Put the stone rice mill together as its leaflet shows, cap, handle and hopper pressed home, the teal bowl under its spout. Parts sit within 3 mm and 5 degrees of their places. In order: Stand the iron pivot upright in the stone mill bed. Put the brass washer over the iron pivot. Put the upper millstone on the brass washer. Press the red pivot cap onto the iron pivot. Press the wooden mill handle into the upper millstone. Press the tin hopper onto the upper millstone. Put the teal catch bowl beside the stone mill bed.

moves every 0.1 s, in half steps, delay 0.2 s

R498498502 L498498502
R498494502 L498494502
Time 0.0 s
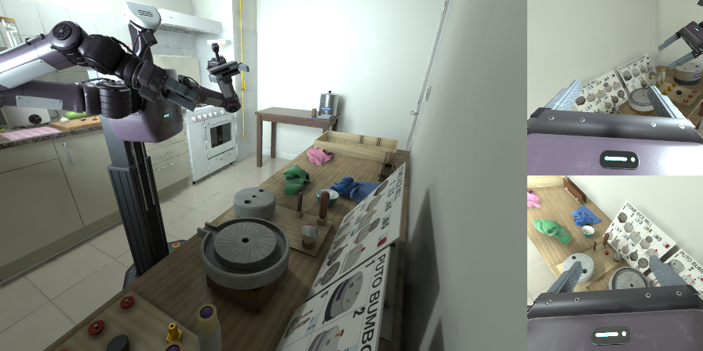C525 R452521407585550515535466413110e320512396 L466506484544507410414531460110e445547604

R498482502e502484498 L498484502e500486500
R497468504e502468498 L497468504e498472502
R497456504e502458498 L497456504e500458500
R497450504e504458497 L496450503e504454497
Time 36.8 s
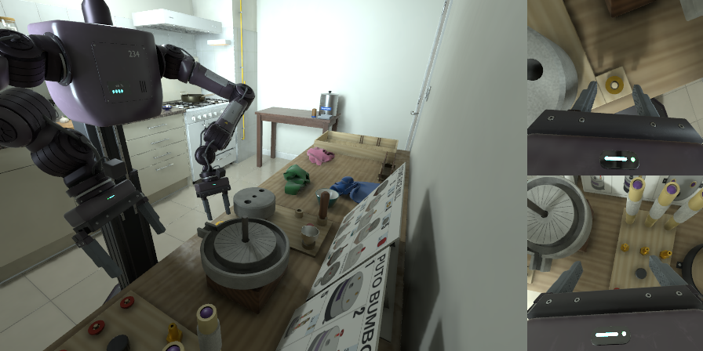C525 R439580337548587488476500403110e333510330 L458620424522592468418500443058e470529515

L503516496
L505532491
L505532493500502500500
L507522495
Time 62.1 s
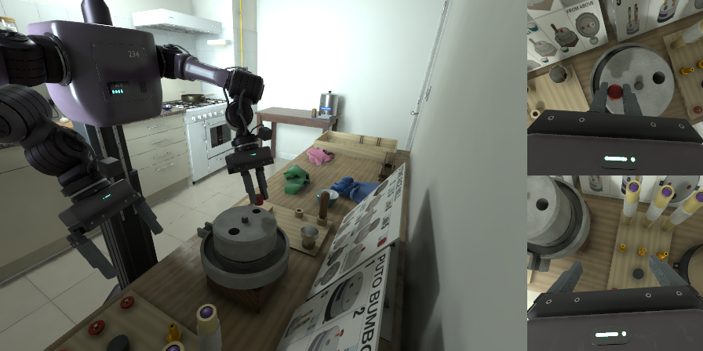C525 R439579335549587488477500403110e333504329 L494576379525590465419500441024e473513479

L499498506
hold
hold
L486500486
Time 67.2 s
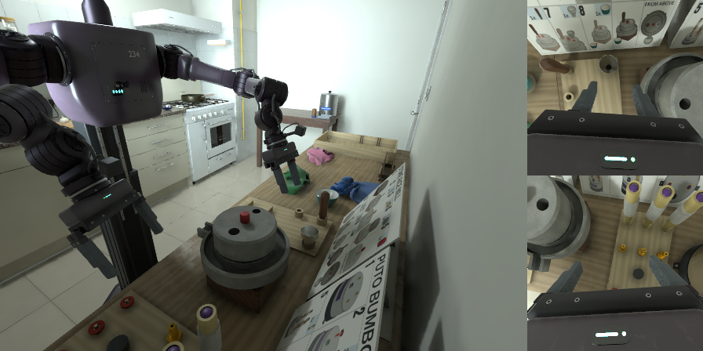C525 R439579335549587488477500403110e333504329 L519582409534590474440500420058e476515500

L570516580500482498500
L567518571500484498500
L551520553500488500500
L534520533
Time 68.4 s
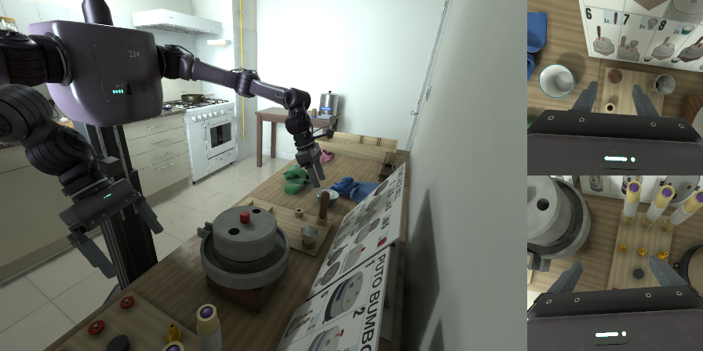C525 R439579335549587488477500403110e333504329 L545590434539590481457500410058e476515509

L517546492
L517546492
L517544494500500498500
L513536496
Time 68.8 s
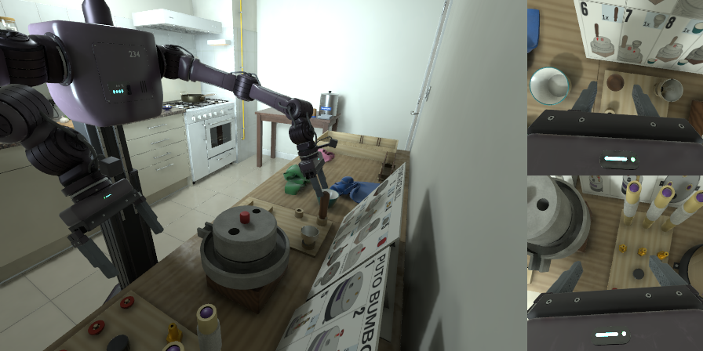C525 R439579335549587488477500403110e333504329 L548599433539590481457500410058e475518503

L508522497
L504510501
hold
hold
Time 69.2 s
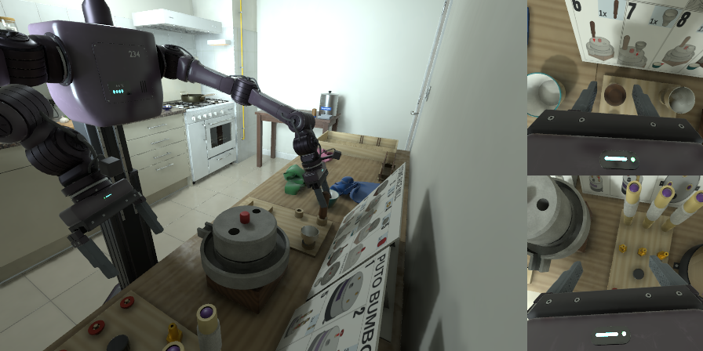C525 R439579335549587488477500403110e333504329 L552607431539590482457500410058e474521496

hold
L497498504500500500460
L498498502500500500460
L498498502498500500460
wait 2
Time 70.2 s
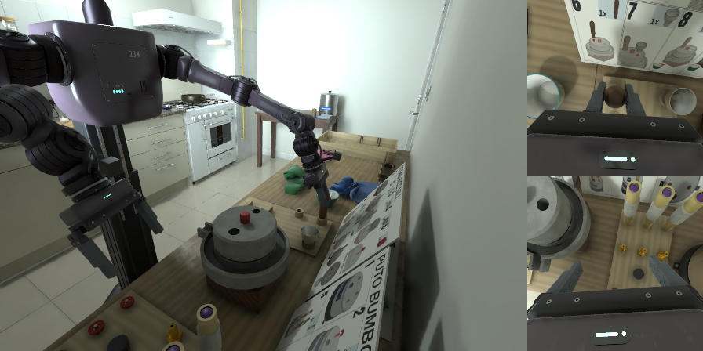C525 R439579335549587488477500403110e333504329 L552608431539590481457500410031e474522496

L496468501
L498454502
L496448501
L483446494500502500500
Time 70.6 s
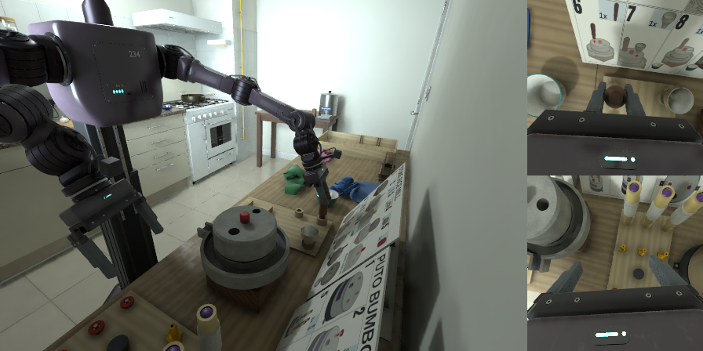C525 R439579335549587488477500403110e333504329 L552605431539590481457500410030e474520497

L461444477500506500500
L440446464500510500500
L429450454500514500500
L424454450500516500500
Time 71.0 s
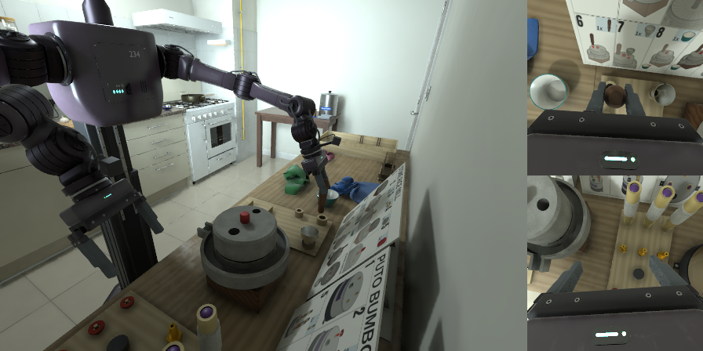C525 R439579335549587488477500403110e333504329 L550595429539590480456500410030e476516501

L422456447500516500500
L424456448502516500500
L424454448502518502500
L424452450500518502500
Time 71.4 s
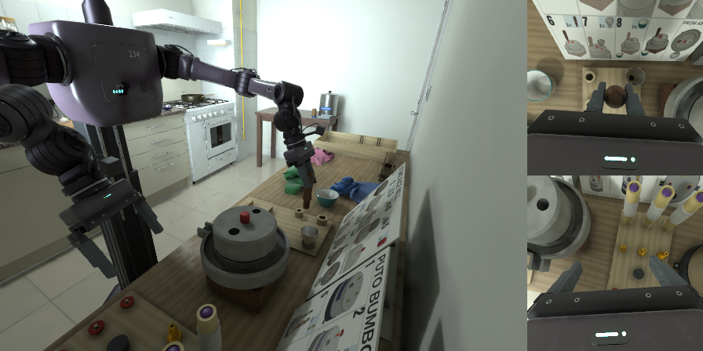C525 R439579335549587488477500403110e333504329 L532583417537590476445500416030e476514503

L424450452500518500500
L425450454500516500500
L425448454500516500500e503468462
L424454452500516500500e505444462
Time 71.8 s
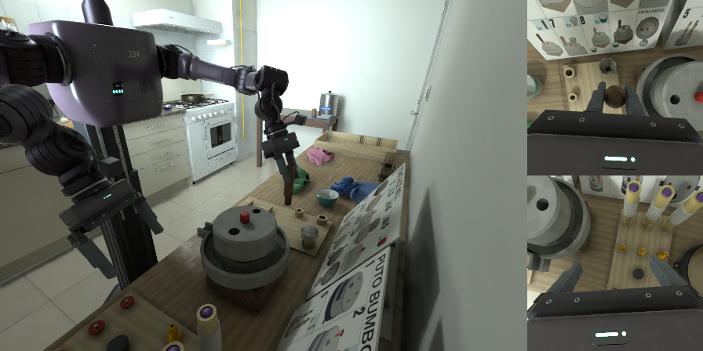C525 R439579335549587488477500403110e333504329 L515573405533590472434501425030e477512498

L426458448500516500500e502436456
L437470455500512502500e498440457
Re506504499 L456482466500506502500e495456463
L476492481e495478473
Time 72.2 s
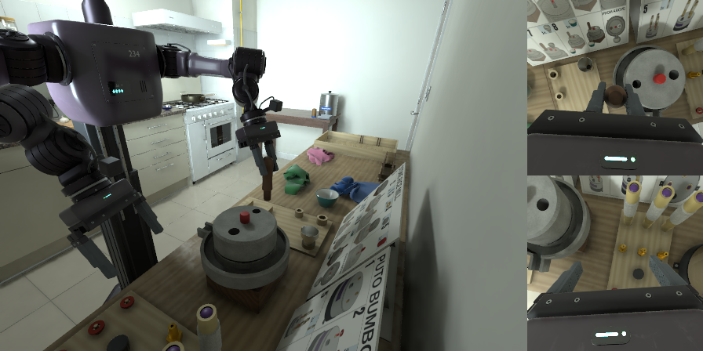C525 R439579335549587488477500403110e333503329 L499563394530590468426501433030e478501490

L491496495e498492486
Le499498496
hold
hold
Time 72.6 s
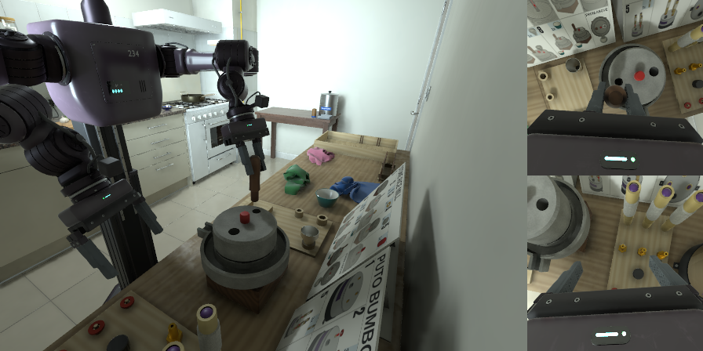C525 R439579335549587488477500403110e333503329 L492560388528590467424500435030e477495485

L502502484
L506502469
L506510471
L505516480498500498500
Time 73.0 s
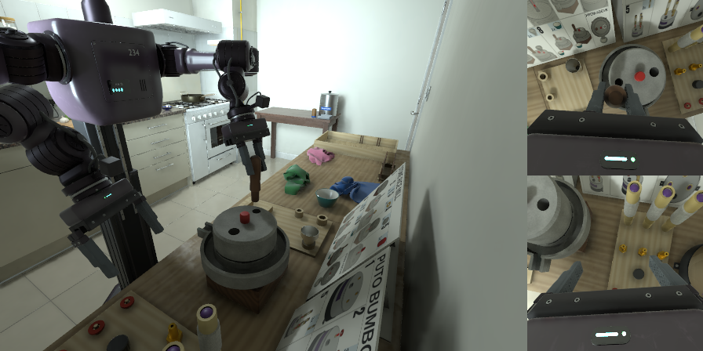C525 R439579335549587488477500403110e333503329 L493560387528590467424500435030e476495483

L501518494
L499518504
L499522504
L499528504
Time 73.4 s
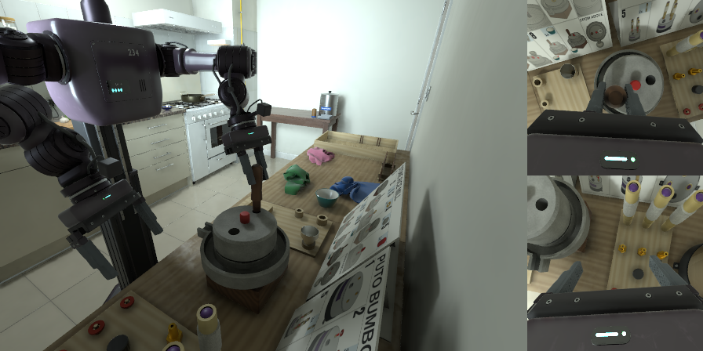C525 R439579335549587488477500403110e333503329 L494564381529590467424501435030e475496478

L500530502
L500526502
L499522504
L499520504
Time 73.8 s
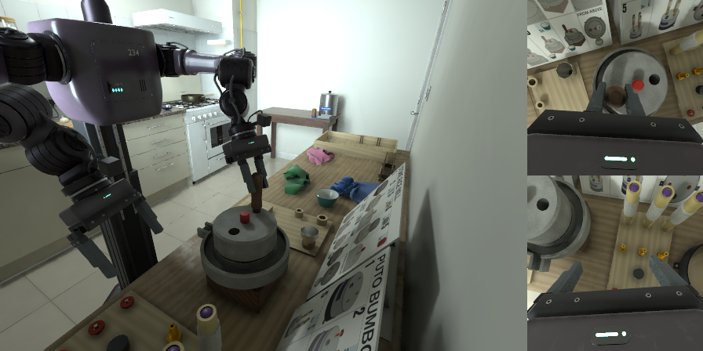C525 R439579335549587488477500403110e333503329 L494570381529590467424500435030e475499478

L499516504
L499520504
L499522504
hold
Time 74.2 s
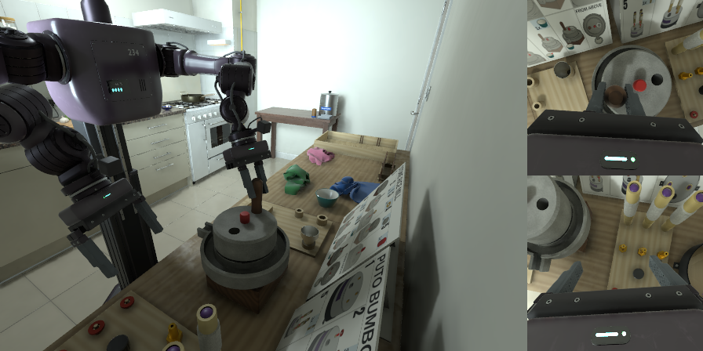C525 R439578335549586488477500403110e333503329 L494573381529590466424500435030e475501478

hold
hold
L498512502
L498504502
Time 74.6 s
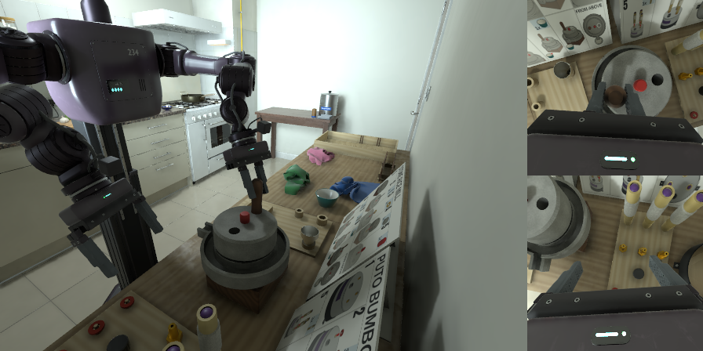C525 R439579335549586488477500403110e333503329 L494574382529589466424500435030e475501479

L497498504
L499494504
L497492504
hold
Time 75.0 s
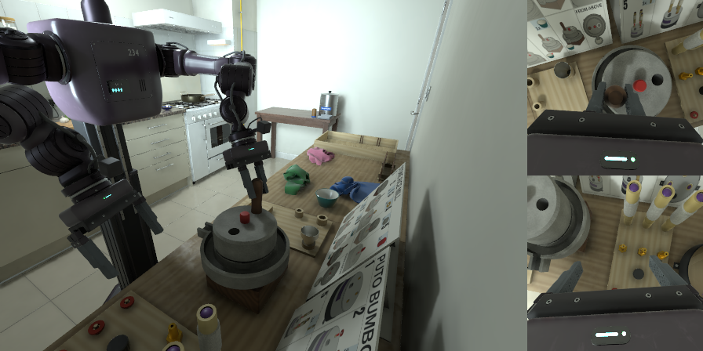C525 R439579335549587488477500403110e333503329 L494573381529590466424501435030e475501478

hold
L497494504500500500522
hold
hold
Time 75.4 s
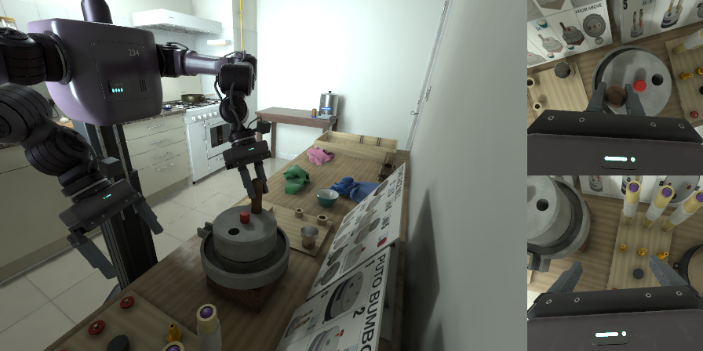C525 R439579335549587488477500403110e333503329 L494573381529590467424501435030e475501478

L499496506
hold
hold
hold
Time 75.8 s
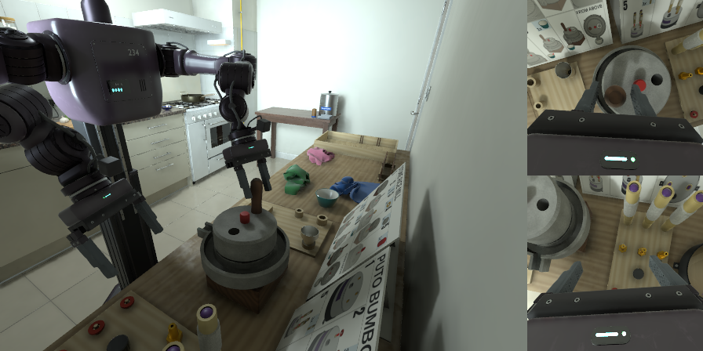C525 R439579335549586488477500403110e333503329 L494572381529590467424501435052e475500478

hold
L484490518500500500528
L471486537
L475496553500498500500
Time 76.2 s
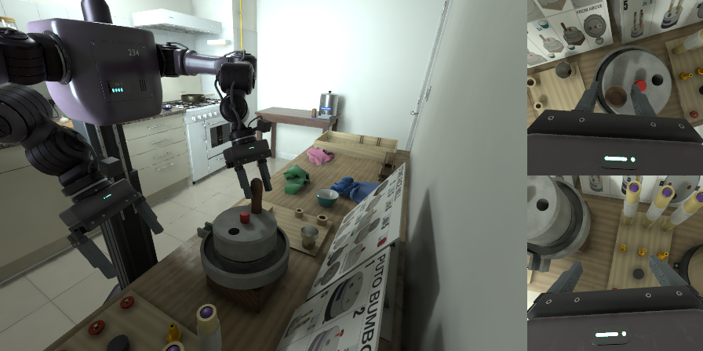C525 R439579335549587488477500403110e333503329 L494572382529590467424501435052e475500478

L486514563500496502500
L512536564500492502500
L536552561500490500500
L556558552500490500500
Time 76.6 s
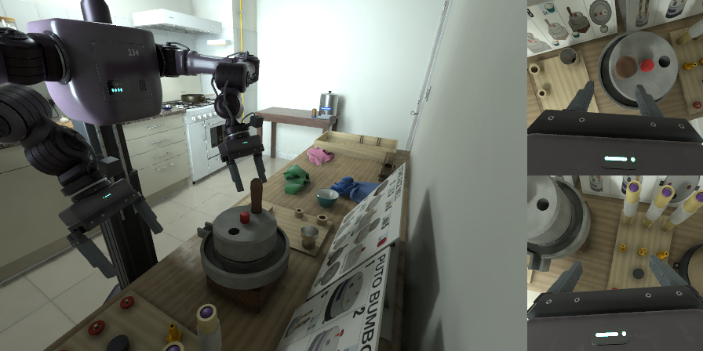C525 R439579335549586488477500403110e333503329 L490573393530590467425500434075e477501488

L570554537498490500500
L577550524498492500500
L581550517500492500500
L580550508500490500500
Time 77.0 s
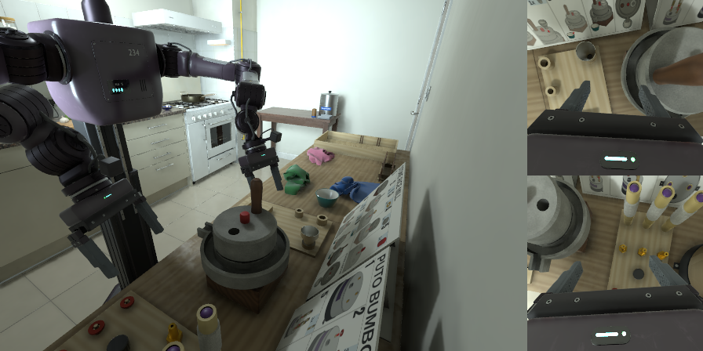C525 R439579335549587488477500403110e333503329 L503586403532590470431500428080e478506497

L576554502498490500500
L569558499498490500500
L561560498498492500500
L545546498498496498500
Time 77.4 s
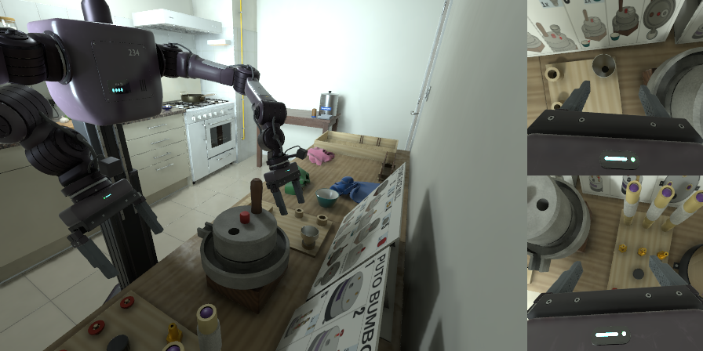C525 R439579335549587488477500403110e333503329 L521598404533590472436500423080e477511493

L528530502500498498500
L512512502
hold
hold
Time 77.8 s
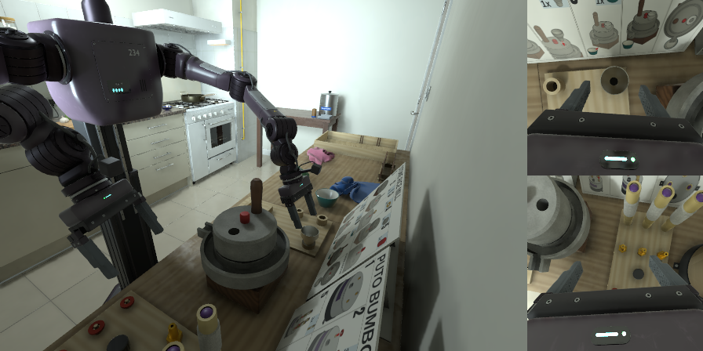C525 R439579335549587488477500403110e333503329 L531608403535590473439500421080e474516484

hold
L504518499
L511536493498498500500
L511538491
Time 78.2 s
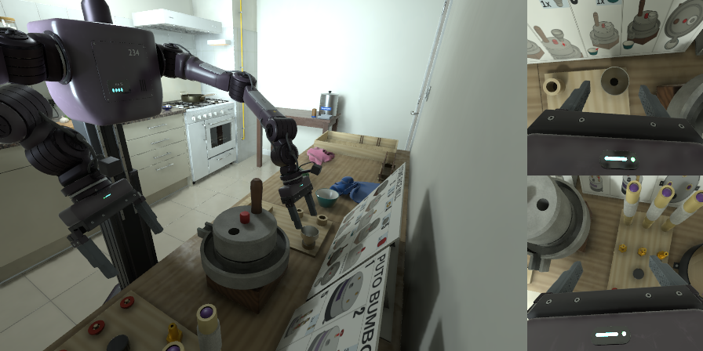C525 R439579335549587488477500403110e333503329 L531608403535590473439500421080e474516484

L509528495
L504514499
hold
hold
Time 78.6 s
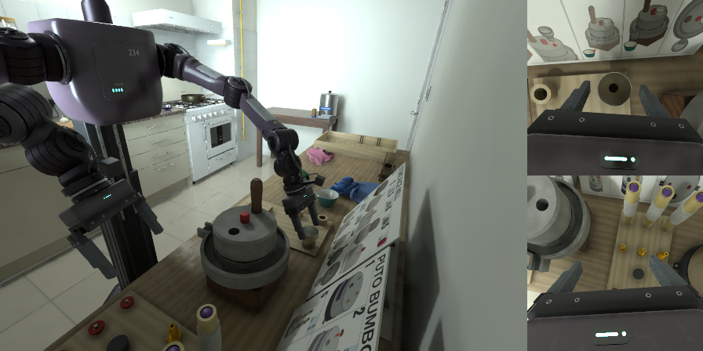C525 R439579335549587488477500403110e333503329 L533616401535590473439499421080e470521476

L499498506
hold
L497498504500500498460
L496498501500500498460
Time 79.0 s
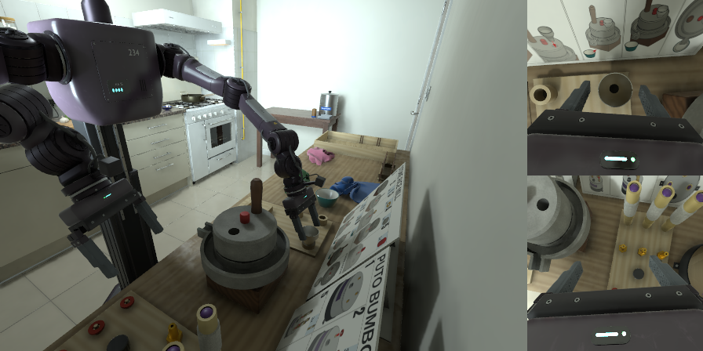C525 R439579335549587488477500403110e333503329 L534616401535589472439499421080e469521476

L497498504500500500460
hold
hold
L497496504500500500460
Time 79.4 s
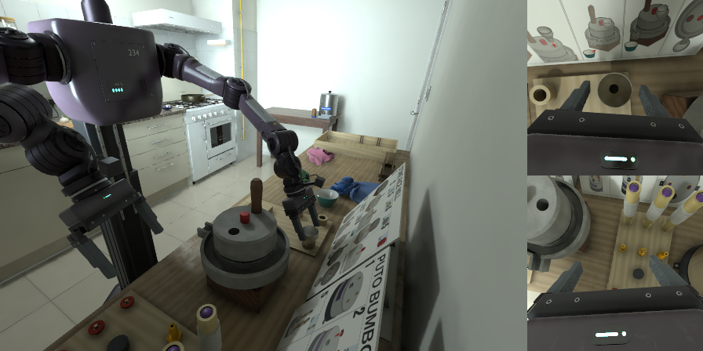C525 R439579335549587488477500403110e333503329 L534617401536589473439500421073e469521476

L497496504500500500460
L497496504498500500490
L497494504498500500490
L497478506500500500490
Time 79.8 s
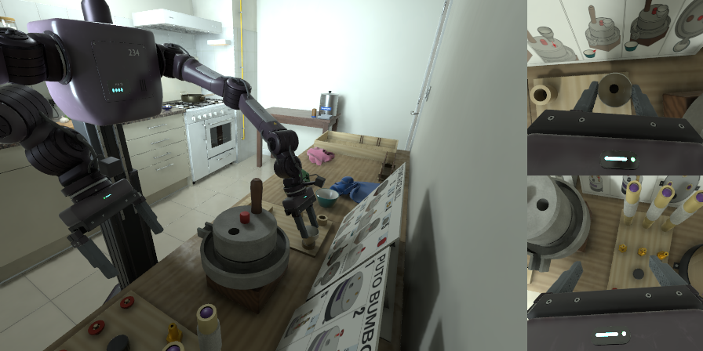C525 R439579335549587488477500403110e333503329 L534616401535589473439500421054e469521475

L496458503
L490442501
L478432497500502500500
L456428496500506500500
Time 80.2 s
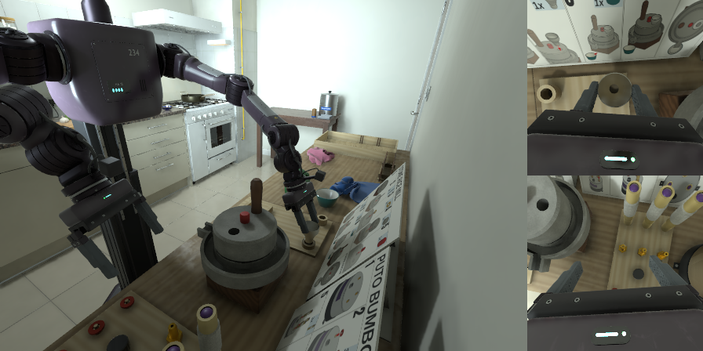C525 R439579335549587488477500403110e333503329 L533612401536589472439500421054e471519479

L434428495500510502500
L422430498500512502500e516464534
L415436501500514500500
L411440504500514500500
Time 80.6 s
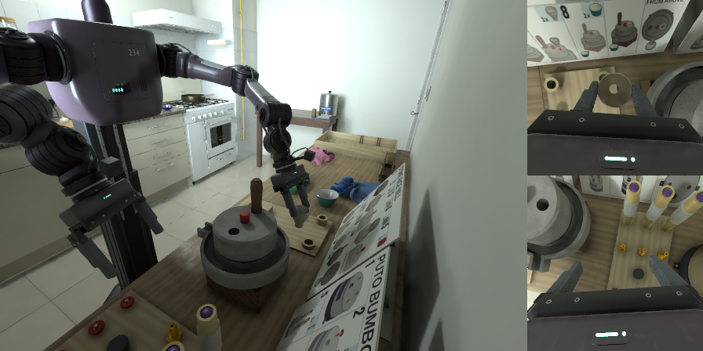C525 R439579335549587488477500403110e333503329 L522594399534589470435499424054e476511487

L411442504500514502500
L409446504502514502500
L409446498502514502500
L409448488500512502500
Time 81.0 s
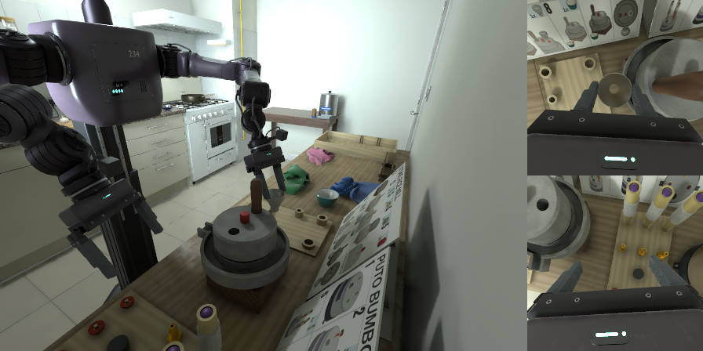C525 R439579335549587488477500403110e333503329 L503581400531589467427499431054e478505496

L410452476500512500500
L419462453500514500500
L437472429500514502500
L459488414500512502500
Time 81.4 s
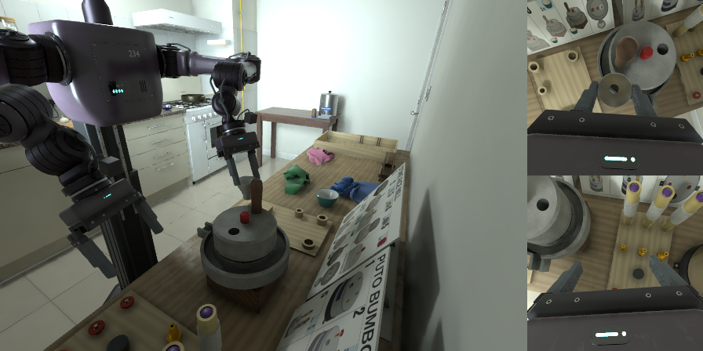C525 R439579335549587488477500403110e333503329 L486571397528589464422499438054e478501494

L476498408500512500500
L483502427
L488502452
L493500479498502500500
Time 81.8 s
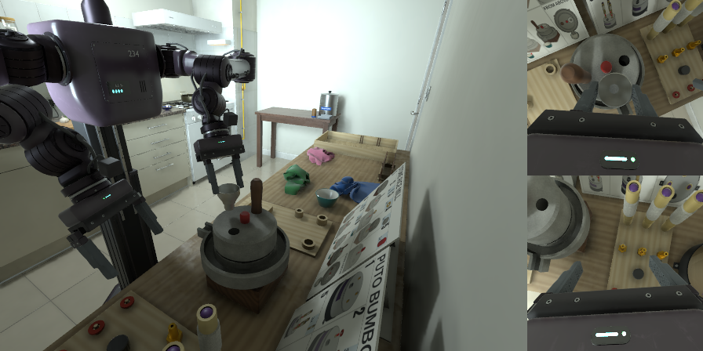C525 R439579335549587488477500403110e333503329 L476568378523590462416499446054e474500476

hold
hold
hold
L508500487
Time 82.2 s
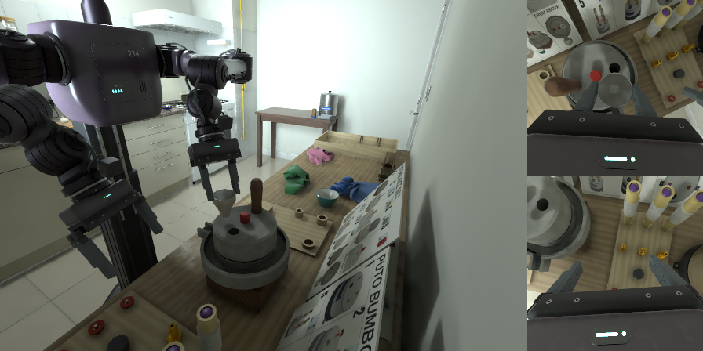C525 R439579335549587488477500403110e333503329 L474569371523589461415499447054e472500470

L518500470
L523502463
L525504463500500498500
L520510474
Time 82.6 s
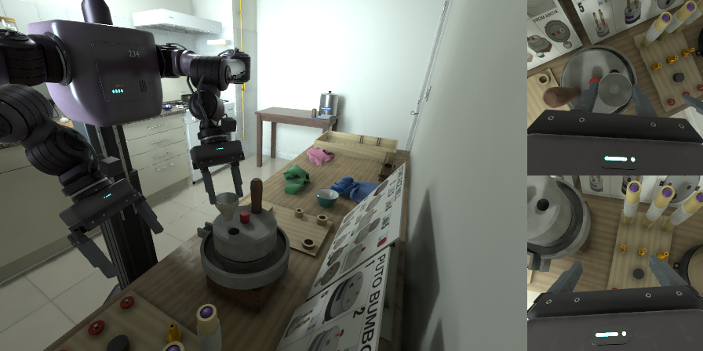C525 R439579335549587488477500403110e333503329 L477569366522590462415499447054e471500467

L510516489
L502520500
L499520504
L499520504
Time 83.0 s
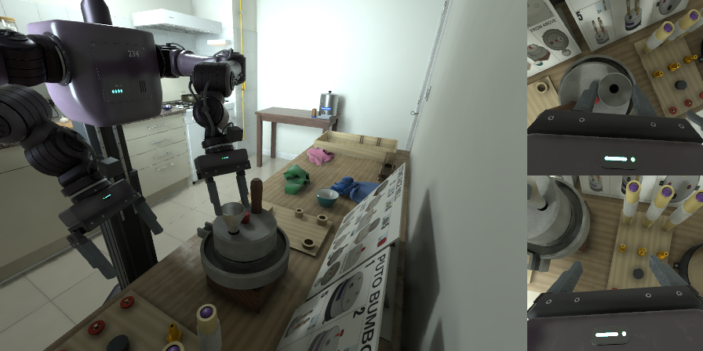C525 R439579335549587488477500403110e333503329 L480573361523590462415500447054e467500461

L498518502
L497518504
L499518504
L499520506
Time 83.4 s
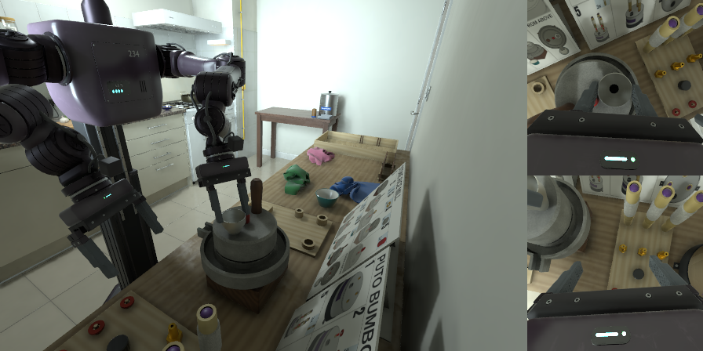C525 R439579335549587488477500403110e333503329 L480577361523589462415500447054e467503461

L499526506
hold
hold
L499518506
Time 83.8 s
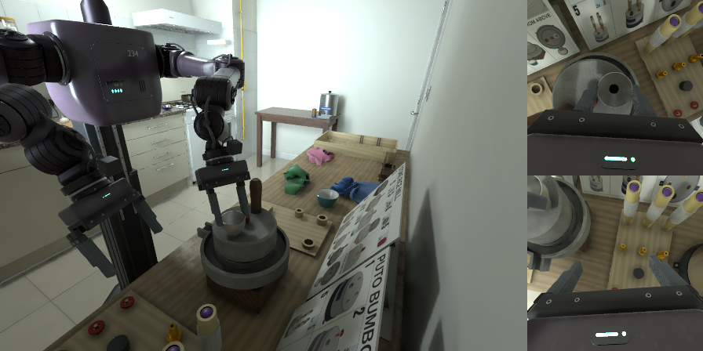C525 R439579335549586488477500403110e333503329 L480579361524589461415500448054e467504461

hold
L501516506
L501510506
L499504506
L499498506
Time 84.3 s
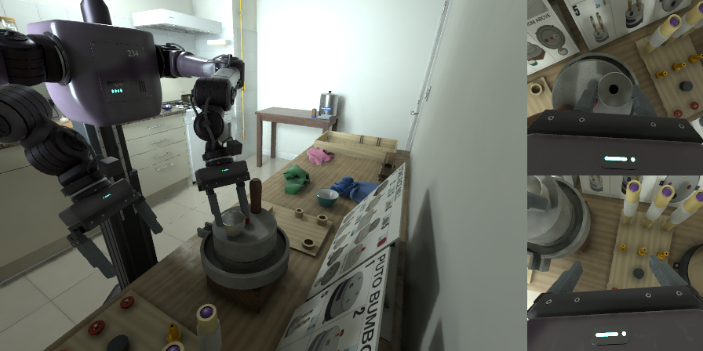C525 R439579335549586488477500403110e333504329 L480579360524589461415500448054e467504461

L499492506
hold
hold
L499492504500498498522
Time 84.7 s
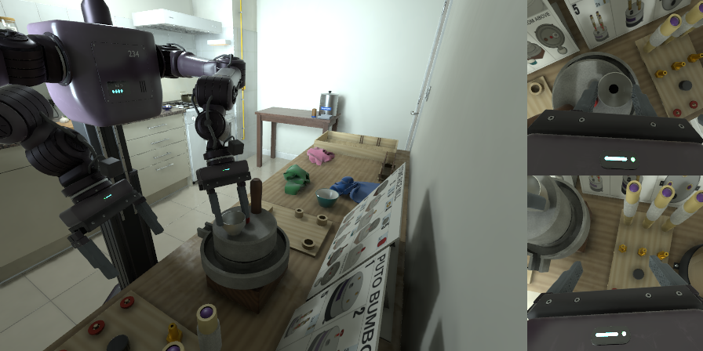C525 R439579335549587488477500403110e333504329 L480579361523589461415499448054e467504462

hold
hold
hold
L497494504
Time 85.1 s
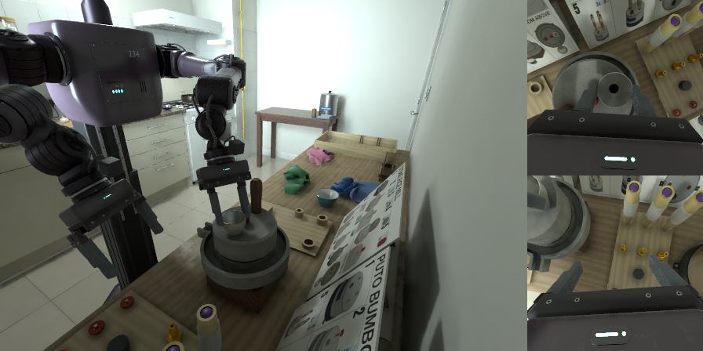C525 R439579335549587488477500403110e333503329 L481579361523589461415499447054e467504462

hold
hold
hold
hold
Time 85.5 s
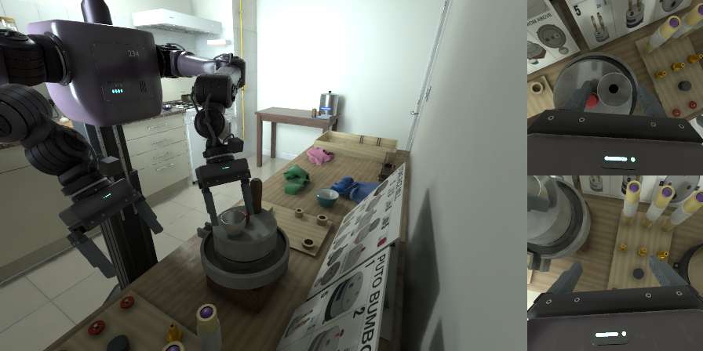C525 R439579335549586488477500403110e333503329 L480578361523589462415499447076e467503461

hold
L497474506500500500534
L503452506
L528448520500498500500
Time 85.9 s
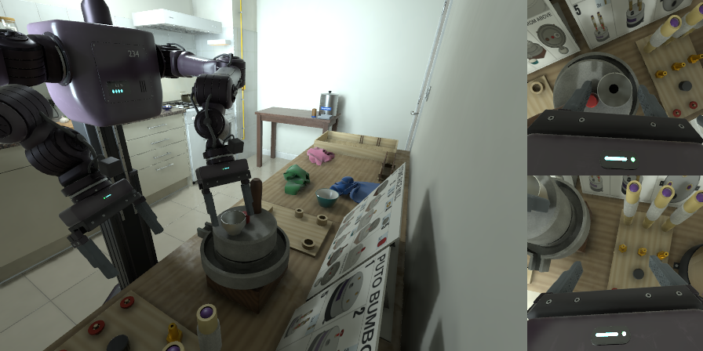C525 R439579335549587488477500403110e333503329 L481578361523589462415499447076e467503461

L556458534500496500500
L578476549500490500500
L589492558498484498500
L590504564498482498500
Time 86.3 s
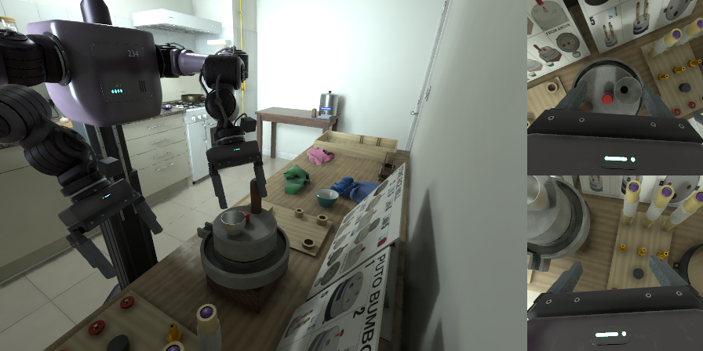C525 R439579335549586488477500403110e333503329 L487568364524589462416500446090e469498465

L586512568498482498500
L581518571498480498500e515502540
L577524577500480498500
L570526582498480498500
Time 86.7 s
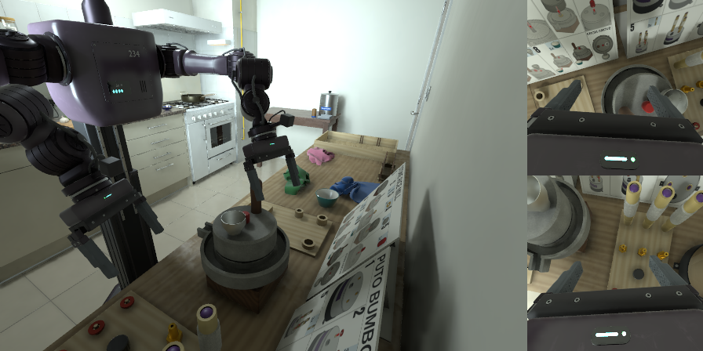C525 R439579335549587488477500403110e333503329 L507569377530589465424500435110e474499475

L563532585498480498500
L555536590498480498500
L546538593498480498500
L538540598500480498500
